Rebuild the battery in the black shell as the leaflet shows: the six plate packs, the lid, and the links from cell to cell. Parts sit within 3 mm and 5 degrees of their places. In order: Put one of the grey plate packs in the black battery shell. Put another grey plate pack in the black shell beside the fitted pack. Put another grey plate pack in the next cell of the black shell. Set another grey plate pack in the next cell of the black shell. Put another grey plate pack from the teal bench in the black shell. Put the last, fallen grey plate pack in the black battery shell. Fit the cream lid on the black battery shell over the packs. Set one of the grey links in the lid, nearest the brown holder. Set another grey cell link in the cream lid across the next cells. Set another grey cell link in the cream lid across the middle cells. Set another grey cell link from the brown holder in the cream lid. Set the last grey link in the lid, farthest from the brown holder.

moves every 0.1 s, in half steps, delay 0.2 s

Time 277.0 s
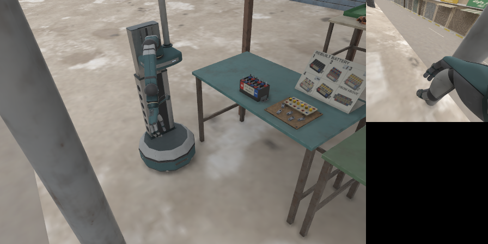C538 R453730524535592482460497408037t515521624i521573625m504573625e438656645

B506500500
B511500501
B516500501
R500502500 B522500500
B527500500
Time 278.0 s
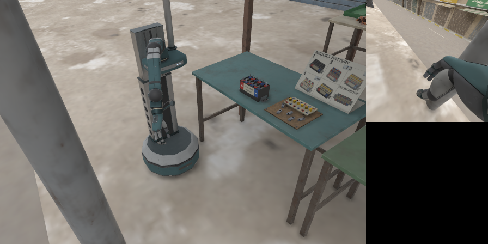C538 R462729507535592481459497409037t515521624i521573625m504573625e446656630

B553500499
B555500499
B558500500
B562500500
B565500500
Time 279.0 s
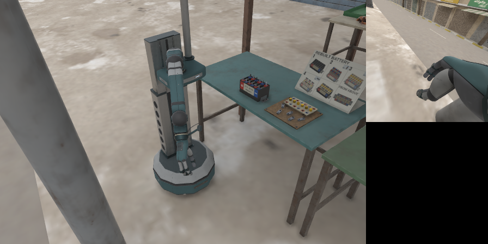C538 R497729447535592481459497409037t515521624i521573625m504573625e483656568

B574500499
B574500499
B573500499
B573500500
B572500500
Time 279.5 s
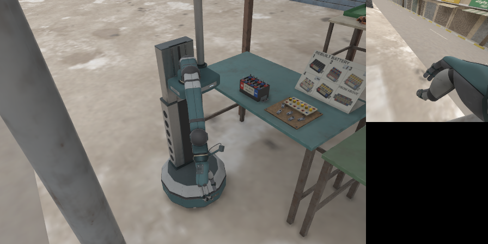C538 R515730416535592481459497409037t515521624i521573625m504573625e499656540

B571500500
B569500499
B568500499
B565500499
B563500500
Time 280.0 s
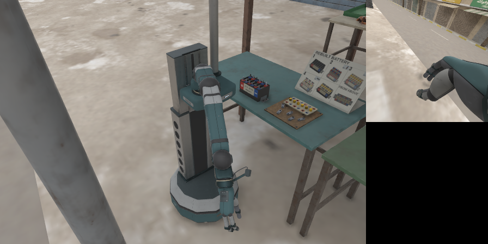C538 R537729379535592481459497409037t515521624i521573625m504573625e523656500

B560500500
B557500500
B554500499
B550500499
B546500500
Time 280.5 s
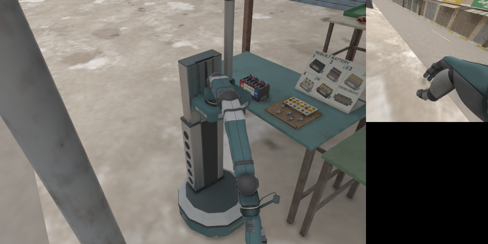C538 R552730353535592481459497409037t515521624i521573625m504573625e537656477

B542500500
B538500500
B533500500
B528500500
B524500499
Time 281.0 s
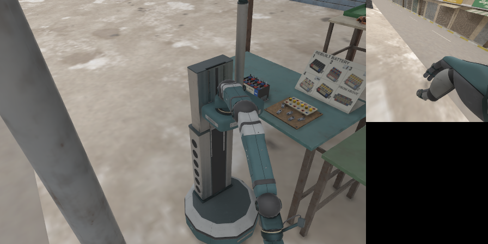C538 R564730332535592481459497409037t515521624i521573625m504573625e549656455

B519500499
B513500500
B508500500
B504500500
hold
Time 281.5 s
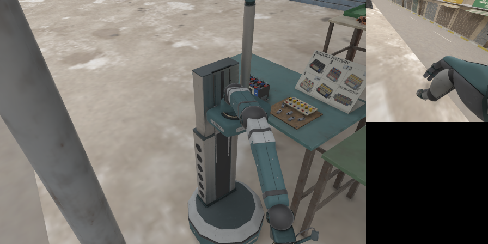C538 R569730323535592481458497409037t515521624i521573625m504573625e555656445

hold
hold
R511500515500498500500
R522502531501496502500
R543500555500490503500
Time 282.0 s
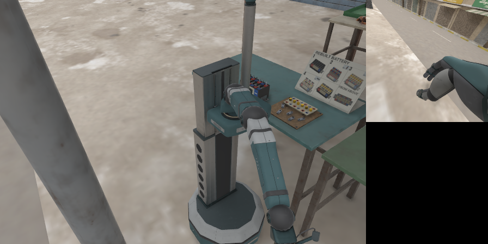C538 R569730323535592481458497409037t515521624i521573625m504573625e556656444

R559502578500486503500
R570502592502486503500
R576504598502484503500
R578504599502482503500
R578504599502480503500
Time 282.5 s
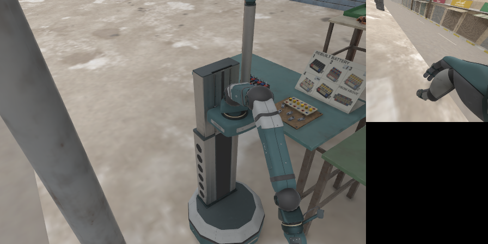C538 R583730342535593485468496405037t515521624i521573625m504573625e561639452

R580504600502480503500
R580506600502478503500
R580506600501478504500
R582504599502478503500
R582504599502476503500
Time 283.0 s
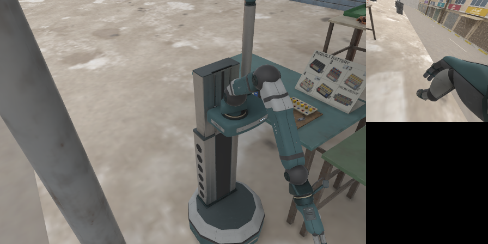C538 R605732373533594492489495401037t515521624i521573625m504573625e570622465

R580506600501476504500
R582506601501474504500
R580504603501474504500
R578504604501474504500
R575506606501474504500
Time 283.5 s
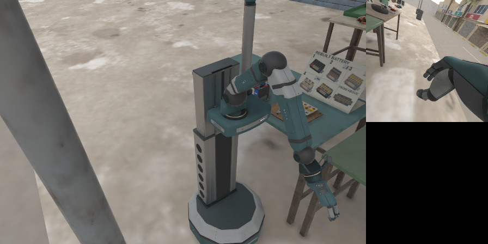C538 R624733397530595498510495401037t515521624i521573625m504573625e577617474

R570506610501472504500
R565506613501472504500
R559504615500470503500
R556506618498470504500
R551506621498468504500
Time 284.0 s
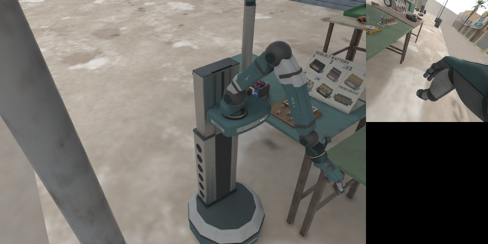C538 R641735427526596505535496407037t515521624i521573625m504573625e584612485

R547508622499468506500
R544508624499466506500
R542508625498464504500
R542506625498464504500
R543506627498464504500
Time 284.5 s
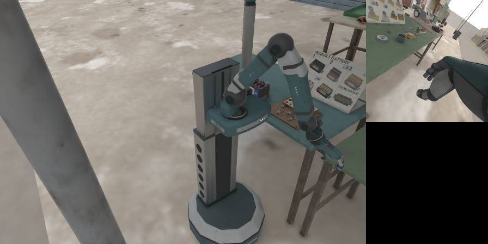C538 R652736459519598509562495422037t515521624i521573625m504573625e589609497

R543506627498464504500
R540508627498462504500
R540508629497462502500
R538508630497462502500
R536506630497462502500
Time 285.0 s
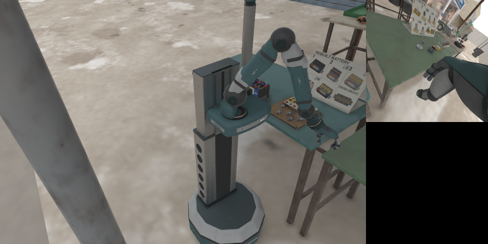C538 R663739495511599511587496451037t515521624i521573625m504573625e596608511

R533506630497462502500
R531506631497462502500
R528506633497462502500
R525506636497464502500
R524504634497464500500
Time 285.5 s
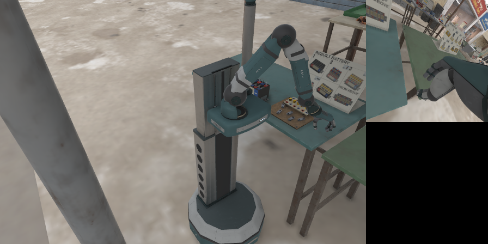C538 R670740528504600509599497486037t515521624i521573625m504573625e601610525

R521504633497464500500
R516506634496466501500
R516506634498468501500
R516504634497468500500
R514504634497468500500
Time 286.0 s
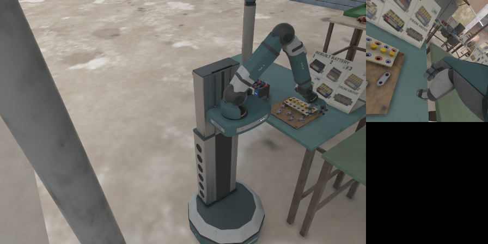C538 R675742562501600506598498518037t515521624i521573625m504573625e605614539

R514504634497470500500
R515504633497472500500
R513506629497474500500
R510508612497478500500
R508512589499482498500
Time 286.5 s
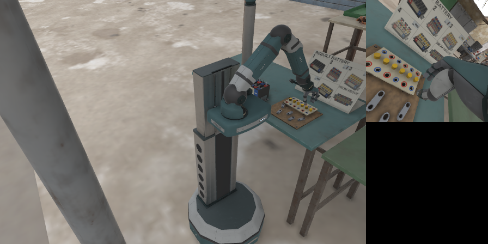C538 R680743596500600501590500544037t515521624i521573625m504573625e607621555

R503522552499490498500
R502532523
R500526507
R500512503
hold
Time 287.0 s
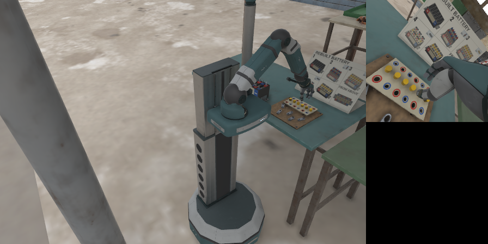C538 R681749609500600500585500552037t515521624i521573625m504573625e610629561

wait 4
R499498498
hold
hold
hold
R497510502500500500500
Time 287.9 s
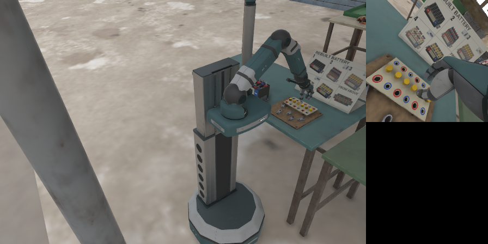C538 R681749609500600500586500552037t515521624i521573625m504573625e610629561

R495522504
R495532504
R496538505
R497538502
R498534501
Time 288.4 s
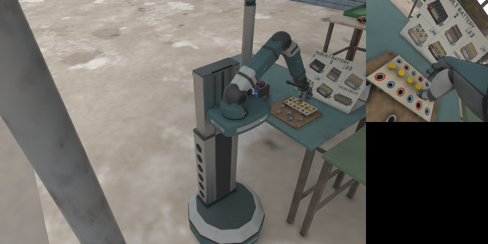C538 R680756610500600500585500552037t515521624i521573625m504573625e613633563

R500524500
R500516500
hold
hold
hold
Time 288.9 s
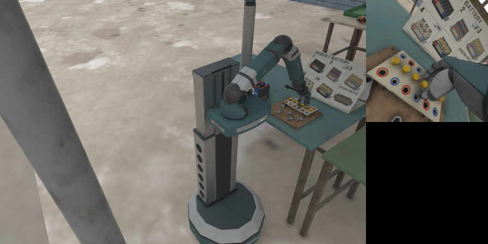C538 R680762610500600500585500552037t515520624i521573625m504573625e615637565

R497500500500500500500t500505500i500496500m500496500
hold
R500500500t500505500i500496500m500496500
Rt500504500i500496500m500496500
Rt500504500i500496500m500496500
Rt500504500i500496500m500496500
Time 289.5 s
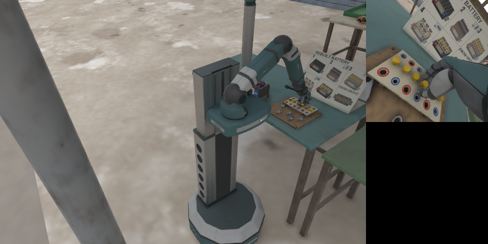C538 R680762610500600500585500552027t515526624i521568625m504568625e615637565

Rt500504500i500496500m500496500
Rt500504500i500496500m500496500
Rt500504500i500496500m500496500
Rt500505500i500496500m500496500
Rt500505500i500496500m500496500
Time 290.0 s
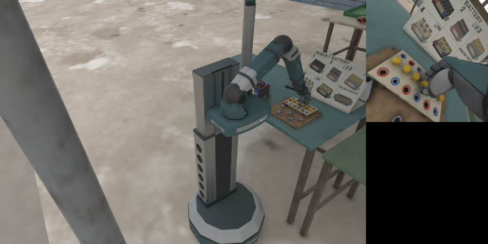C538 R680762610500600500585500552017t515530624i521562625m504563625e615637565

Rt500499500m500495500
Rt500502499i500499500m501500500
Rt501513496i500493498m500498499
Rt502524492i500487495m500495497
Rt503530488i499482493m500491496
Rt503528488i499483492
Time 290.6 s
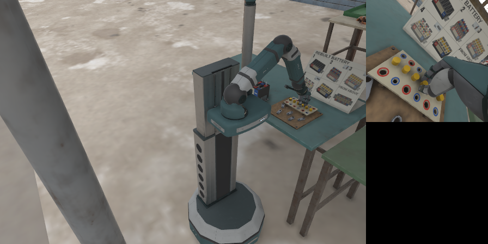C538 R680762610500600500585500552010t515533624i521559625m504559625e615637565

Ri498483492m501490495
hold
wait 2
R500498500
hold
R500494500
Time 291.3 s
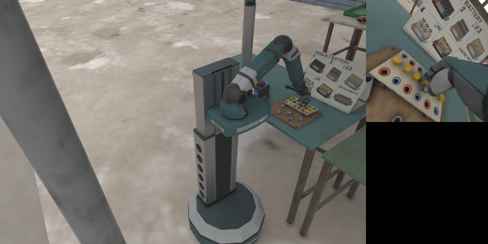C538 R680762610500600501585500552008t515535624i521558625m504559625e615637565

R500492500
R499492498
R499492498
R500492500
hold
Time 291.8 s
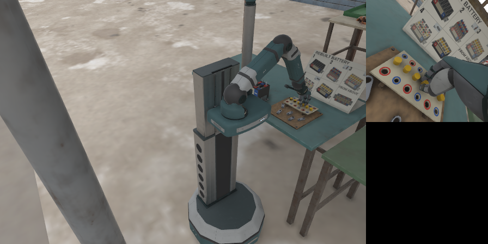C538 R680761610500600500585500552008t515535624i521558625m504559625e614636565

hold
hold
R500490500
R498480501
R497464500
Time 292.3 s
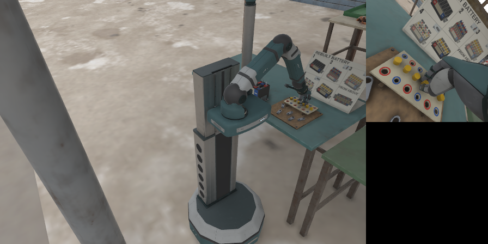C538 R680760610500600500585500552008t515535624i521558625m504559625e614636564

R493452498
R488438497
R479430495500498500500
R471426494
R464424492
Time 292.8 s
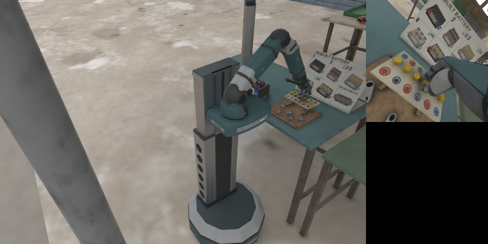C538 R678747609500600501585500552008t515536624i521558625m504559625e610628562

R461424491501500502500
R461428491
R467436492500498500500t505526489m501489495
R474448494500498500500
R483464497
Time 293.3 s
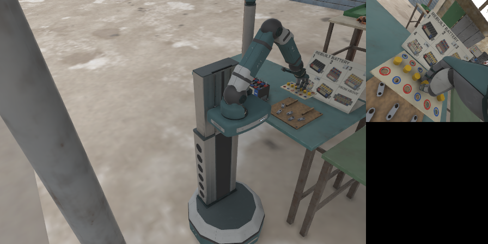C538 R668727607500600502585499553008t515536624i521558625m504559625e596613555

R489478498
hold
R498496501
hold
hold
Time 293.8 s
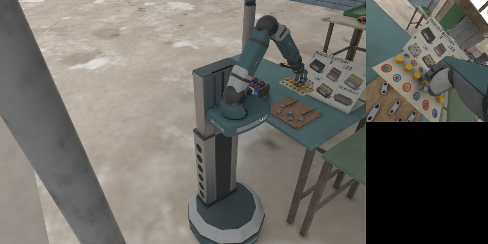C538 R665721606500600502584499554008t516535624i521558625m504559625e590607551

hold
B494500500
B482500500
B470500500
B459500500
Rt502526489 B450500501
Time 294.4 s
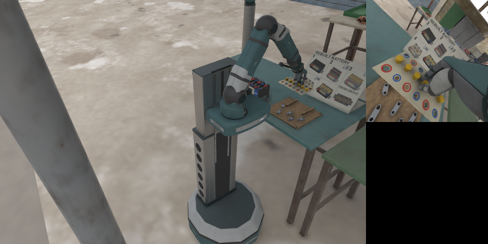C538 R664720608499600502584499554008t516535624i521558625m504559625e588607554

B443500501
B439500500
B436500500
B437500501
B442500501
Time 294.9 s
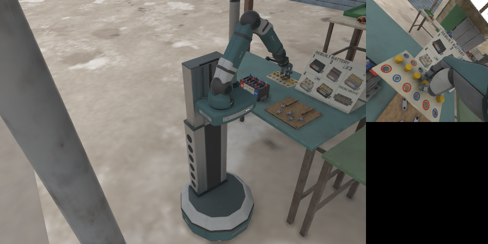C538 R649720633500600502584499554008t516535624i521558625m504559625e574607578

B447500500
B455500500
B466500500
B478500500
B489500500
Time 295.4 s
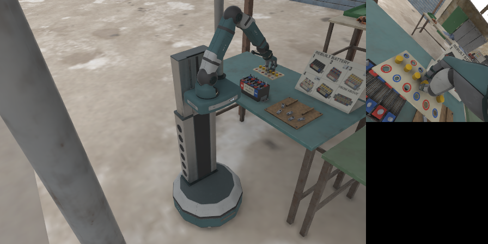C538 R633720660500600501584499554008t516535624i521558625m504559625e558607605

hold
hold
hold
hold
R493502500
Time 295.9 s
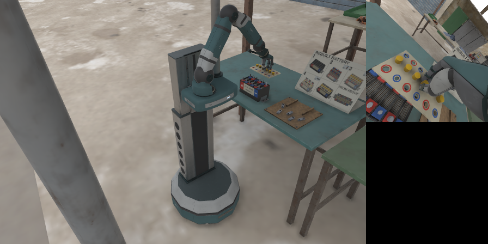C538 R630720665500600502584499554008t516535624i521558625m504559625e555607610

R486508501500498500500
R472514503
R461522504501496502500
R452526505501496502500
R449530505501494502500
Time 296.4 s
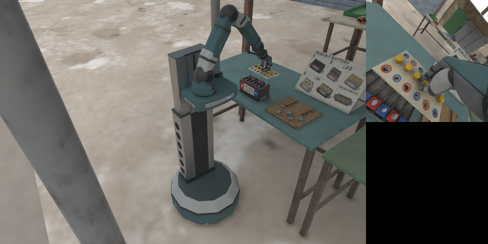C538 R626723665499600502583500555008t516535624i521558625m504559625e554607610

R456530505
R466532505501496502500
R481526504t501526489m501488494
R492520503
R497514500
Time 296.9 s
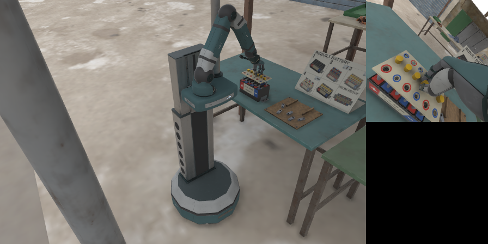C538 R615732667498600502581500559008t516535624i521558625m504559625e554608613

R498506501
R500502500
R500500500
hold
hold
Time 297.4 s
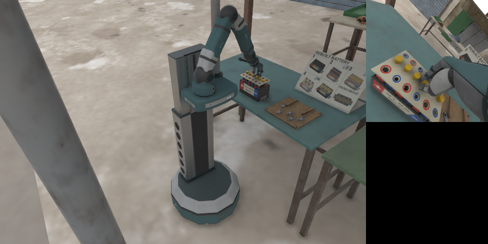C538 R615734667498600503581500559008t516535624i521558625m505559625e555609614

hold
hold
R498498501
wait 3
R499504498
R499508498502502499500
R502510499
R500510500
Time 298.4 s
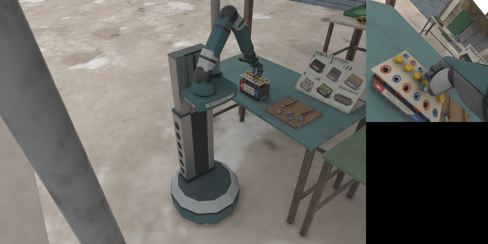C538 R614735667498600503581500559008t515535624i521558625m505559625e555610615

R500510500
R499512498
R499512498
R498514501
R498514501
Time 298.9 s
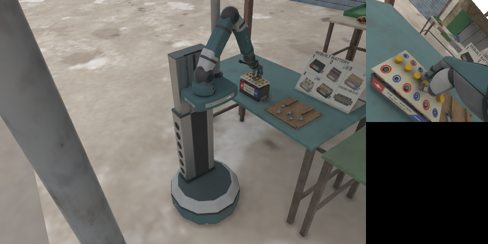C538 R615739667499600503581499558008t516535624i521558625m505559625e558612616

R499512498
R499510498
R498508501
R498506501
hold
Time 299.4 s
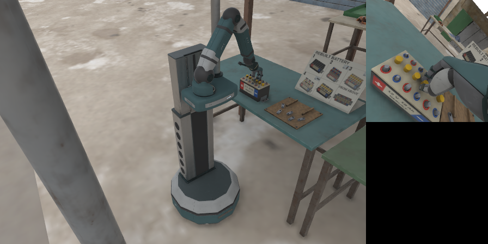C538 R615742667499600503581499558008t515535624i521558625m505559625e559613618

hold
R498504501
hold
R498506501
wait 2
R498504501t500513496i500491497m500494497
R498500501t500499500i500499500m500500499
Rt500498500i500502500m500502500
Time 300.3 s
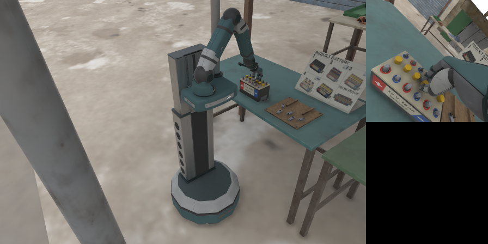C538 R615743667499600504581498558008t516535624i521558625m504559625e560614618

R498498501t500496500i499504500m500504500
Rt500490500i499510500m501510500
R498496501t500485500i500517499m501517500
R500488503t500488500i500513500m501519501
R500480503t499488500i501506500m500519501
